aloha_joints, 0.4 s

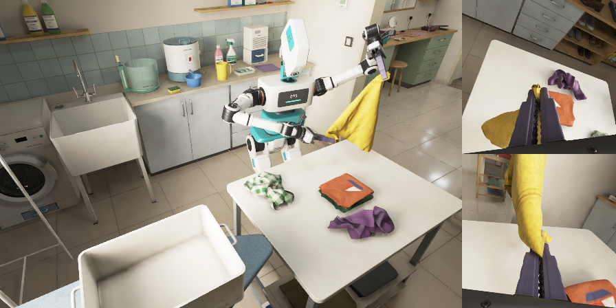R joints 101 44 -110 110 -15 10 -83, 496 49 179, 27 92 -29, 96 -23 16, 3. L joints 137 53 -76 90 -85 99 -104, 490 287 487, 73 -11 -67, 35 -79 51, 5. Torso joints 259. Base. Camera 1493 -813 952, -78 24 -57, 31 95 -3
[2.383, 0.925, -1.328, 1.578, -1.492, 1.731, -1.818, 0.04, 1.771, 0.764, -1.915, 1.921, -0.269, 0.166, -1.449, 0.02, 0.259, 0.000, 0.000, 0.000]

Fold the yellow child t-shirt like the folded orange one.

[2.391, 0.963, -1.345, 1.578, -1.470, 1.760, -1.647, 0.00, 1.980, 0.784, -1.999, 1.858, -0.335, 0.377, -1.424, 0.00, 0.260, 0.000, 0.000, 0.000]
